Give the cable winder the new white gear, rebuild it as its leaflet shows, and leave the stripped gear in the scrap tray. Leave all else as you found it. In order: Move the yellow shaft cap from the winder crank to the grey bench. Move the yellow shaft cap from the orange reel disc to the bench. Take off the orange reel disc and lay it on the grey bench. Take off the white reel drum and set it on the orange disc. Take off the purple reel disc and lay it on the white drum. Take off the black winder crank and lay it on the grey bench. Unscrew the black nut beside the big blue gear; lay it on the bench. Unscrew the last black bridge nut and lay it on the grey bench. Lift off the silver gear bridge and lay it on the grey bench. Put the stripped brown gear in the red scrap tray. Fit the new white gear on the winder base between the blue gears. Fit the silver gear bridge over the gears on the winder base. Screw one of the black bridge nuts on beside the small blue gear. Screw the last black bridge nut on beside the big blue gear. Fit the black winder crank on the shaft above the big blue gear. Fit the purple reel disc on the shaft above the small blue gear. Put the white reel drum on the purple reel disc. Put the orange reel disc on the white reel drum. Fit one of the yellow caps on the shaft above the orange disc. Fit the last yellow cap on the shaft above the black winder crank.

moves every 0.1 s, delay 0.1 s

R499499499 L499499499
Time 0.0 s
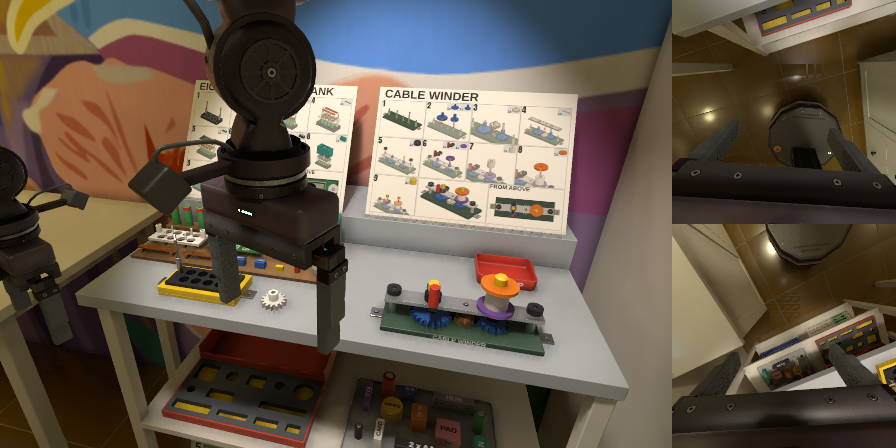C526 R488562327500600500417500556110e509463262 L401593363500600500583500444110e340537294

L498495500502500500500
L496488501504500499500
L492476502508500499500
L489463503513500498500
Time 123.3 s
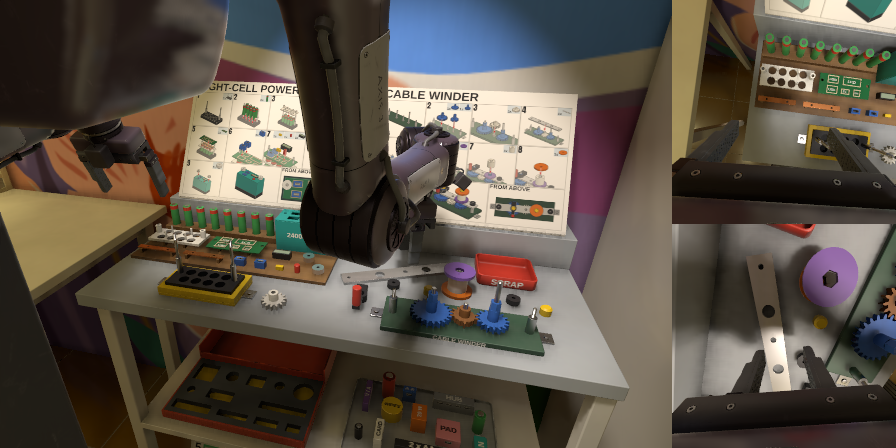C526 R538600425500600500515500401046e505543343 L405572433506594534598500483110e384541328

R528499448499516500500
R527499449499516500500
R525500454500514499500
R521503462500512499500
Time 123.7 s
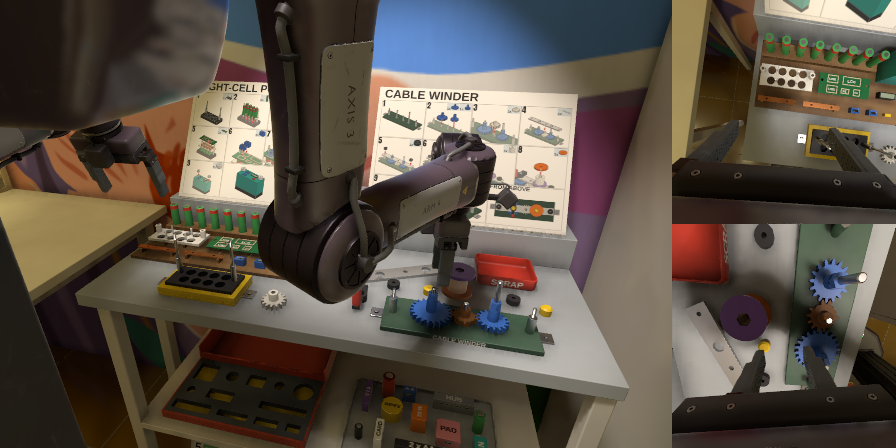C526 R549599403499600500491500400046e497544332 L406571433506594534598500483110e384541328

R514508474499508500500
R507513486499504500500
R503516494
R500515497
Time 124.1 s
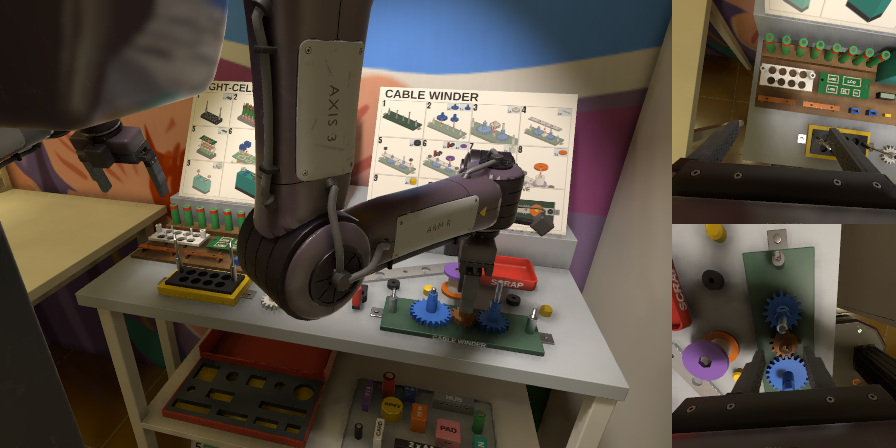C526 R555603391500600500478500402046e495544327 L405571433506594534598500483110e384541328

R500509499
R499504500
hold
hold
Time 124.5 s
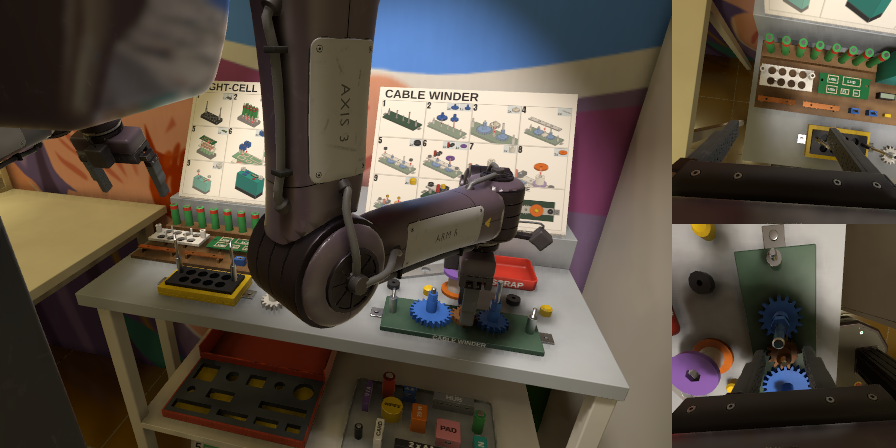C526 R556608390500600500478500402046e498544325 L406571433506594534598500483110e384541328

R500499499500500500460
R500499499500500500460
R499499499501500500460
hold
R499500499500500500466
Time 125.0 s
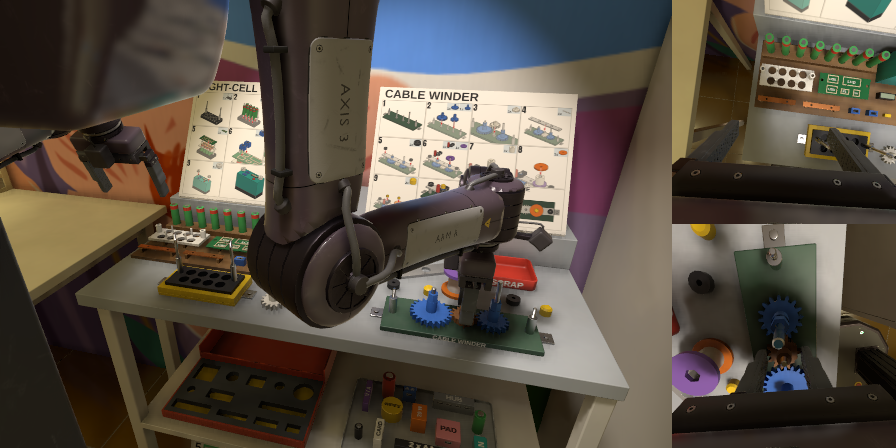C526 R556608390500600500478500402034e497544325 L406572433506594534598500483110e384541328

hold
hold
R500497499
R500493499
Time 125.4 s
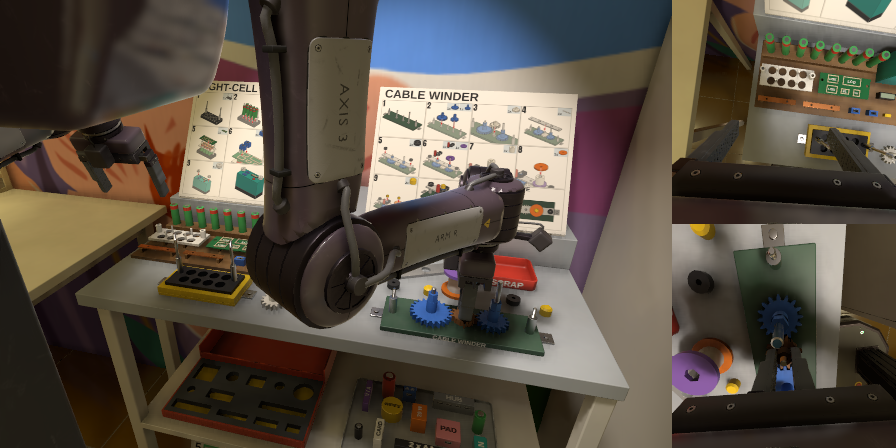C526 R556608390500600500478500402017e497544325 L405572433506594534598500483110e384541328

R499483499
R499473500e488500506
R500474500e490500507
R500482500
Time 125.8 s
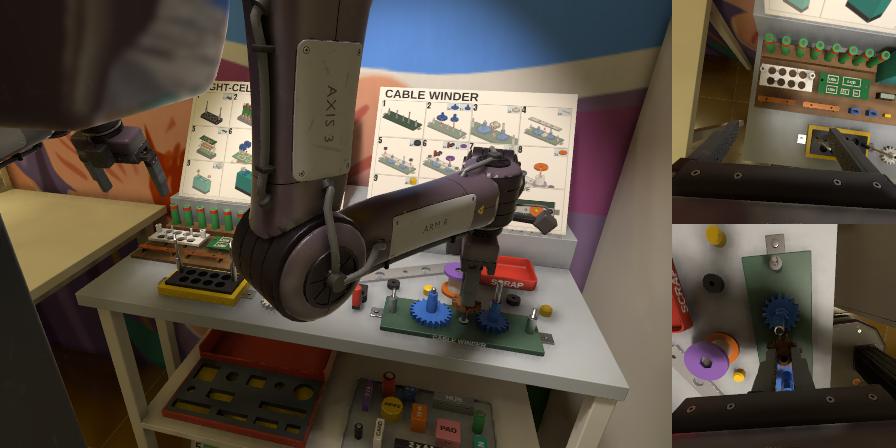C526 R556599390500600500478500402017e494544327 L406571433506594534598500483110e384541328

R506491509
R514497522
R523500536
R530500546
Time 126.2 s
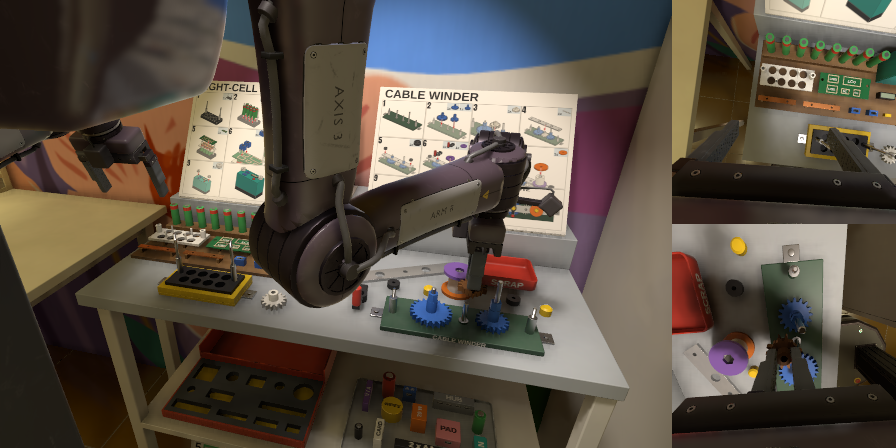C526 R560596397500600500478500402017e497544332 L405571433506594534598500483110e384541328

R533499551
R532499551
R529503546
R524509538
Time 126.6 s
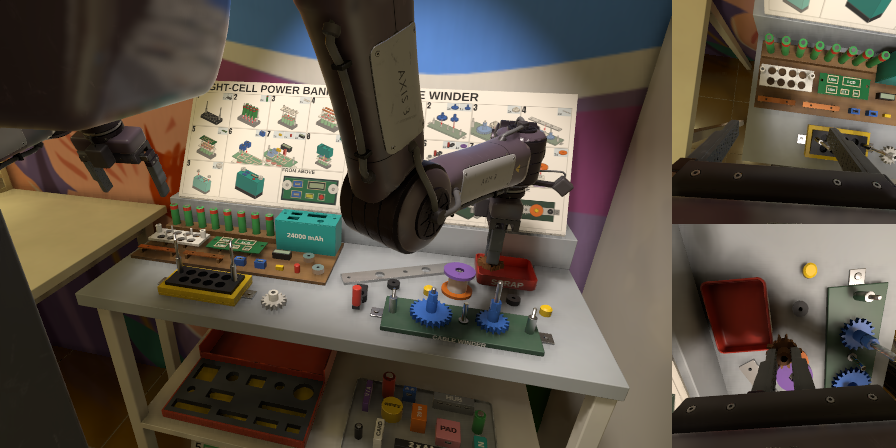C526 R575597419499600499478499402017e517540349 L406572433506594534598500483110e384541328

R516510525
R508506512
R502502504
R499500500
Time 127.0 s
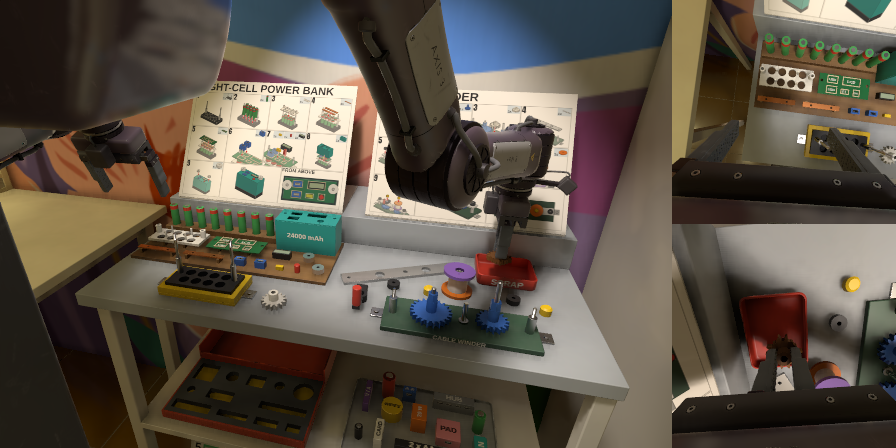C526 R582601429500600500478500402017e528533358 L406571433506594534598500483110e384541328

hold
hold
R499507499
R500514499
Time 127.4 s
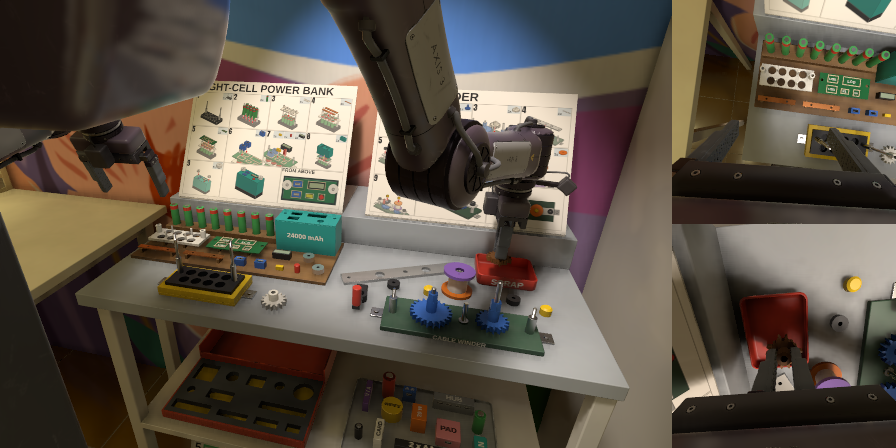C526 R582601429500600500478500402017e529532358 L406571433506594534598500483110e384541328

R500518499
R500517499
R499512499
R498506499
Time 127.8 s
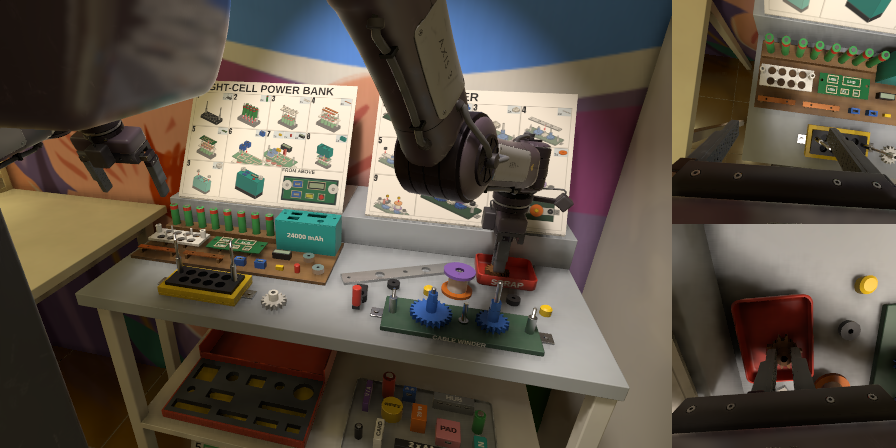C526 R583609429500600500478500402017e531531359 L406571433506594534598500483110e384541328

hold
R498500499500501500500
R499500499
R499500499500500500500
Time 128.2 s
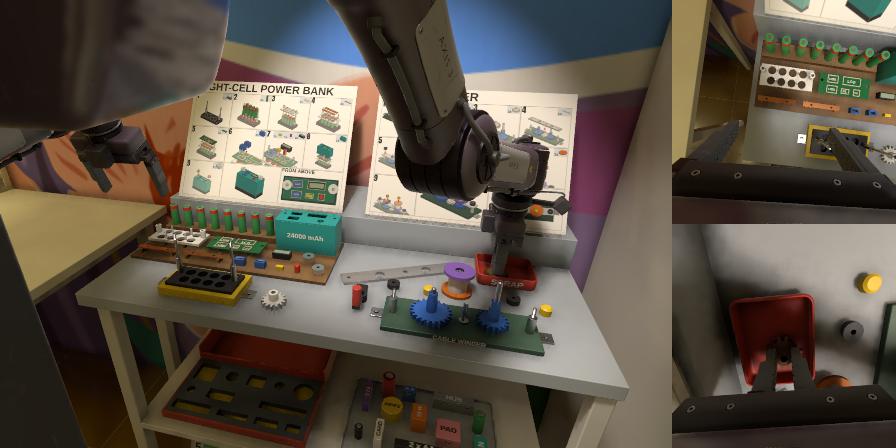C526 R583610429500600500477500403017e531531359 L406571433506594534598500483110e384541328

R499500499500500500515
hold
hold
hold
hold
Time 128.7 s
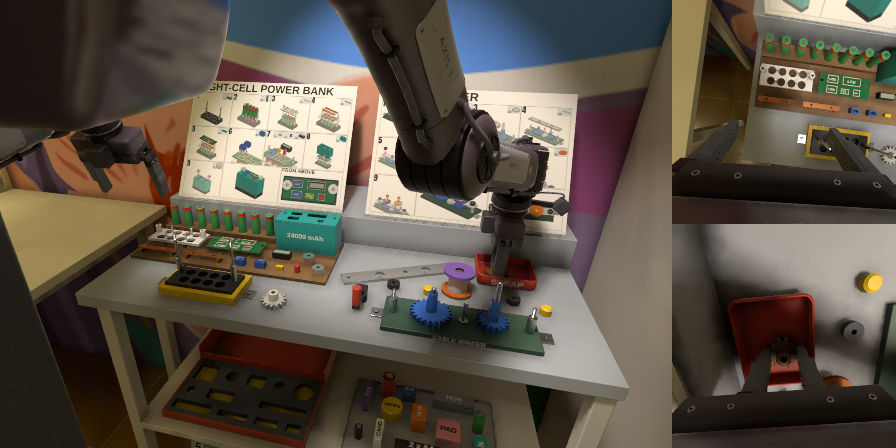C526 R583611429500600500477500403032e531531359 L406572433506594534598500483110e384541328

hold
hold
R498495499
R498491499
R498482498
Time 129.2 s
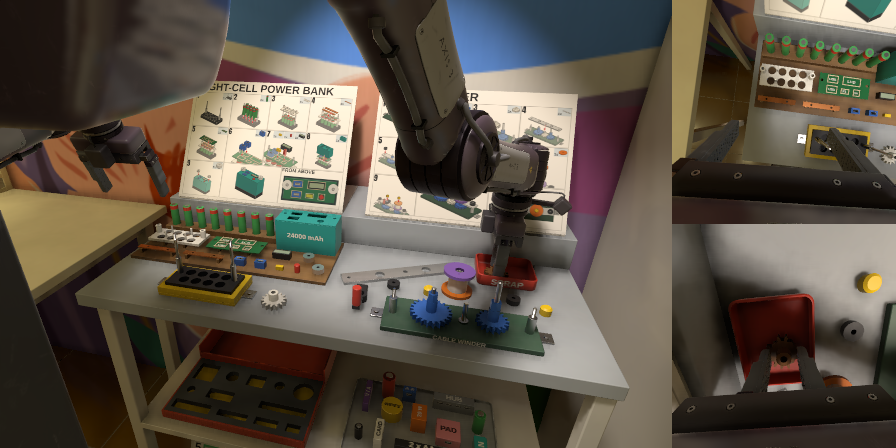C526 R583610429500600500477500403032e531531359 L406571433506594534598500483110e384541328

R495476498
R482480495
R468488491
R454495488
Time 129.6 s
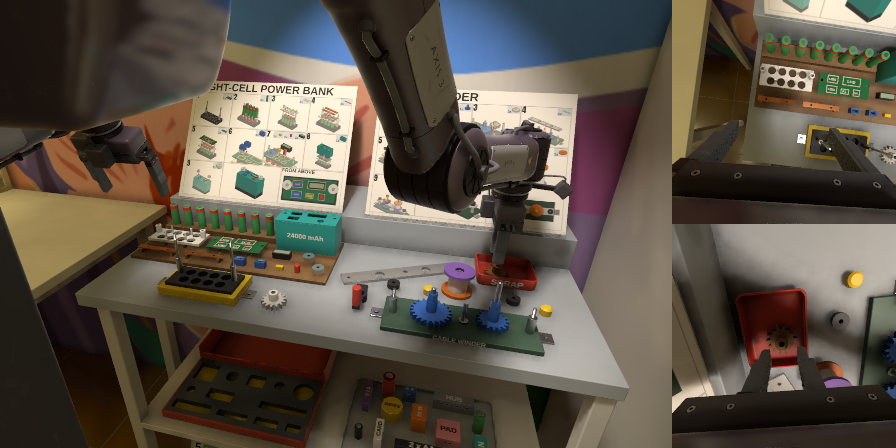C526 R579602428500600500477500403032e527534356 L406571433506594534598500483110e384541328

R445498486
R441500484
R441500484
R441500485
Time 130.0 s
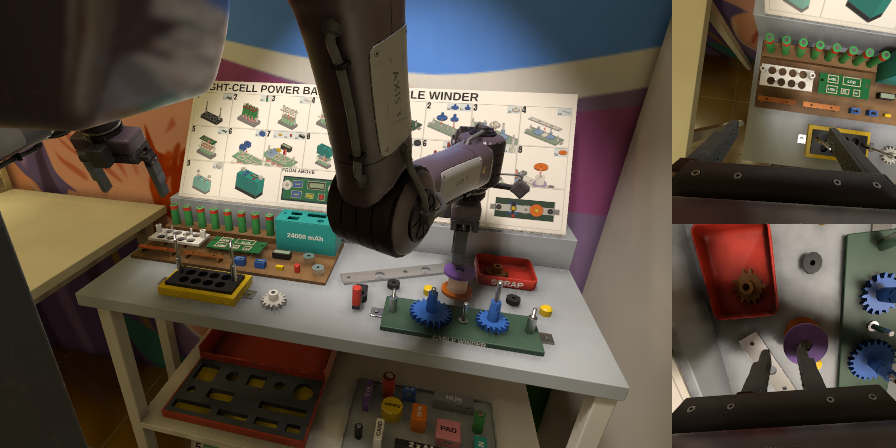C526 R557601423500600500477500403032e511542346 L405571433506594534598500483110e384541328

R441501485
R442501484
R442500484
R442500485
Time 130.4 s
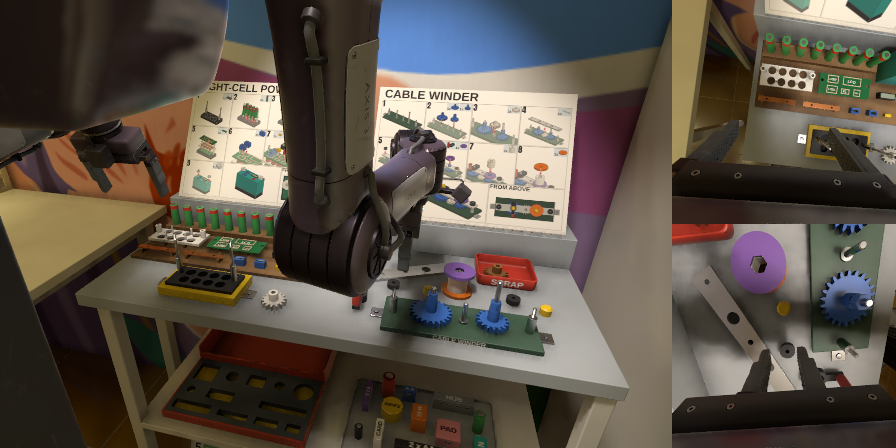C526 R530601417501600500477500403032e500544333 L405572433506594534598500483110e384541328

R442500485
R442500484
R443500484
R443500485
